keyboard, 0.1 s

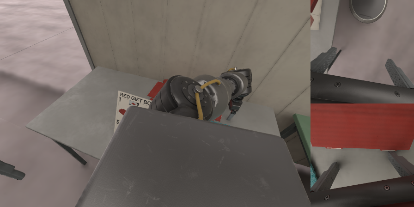R 490 709 566, 1 100 0, 19 0 98, 110. L -253 246 4, 0 100 0, -26 0 -97, 110. Base. Head -75 48. Camera 1521, 0 74 67, 100 0 0

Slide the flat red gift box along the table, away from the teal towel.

B 4 0 0.0
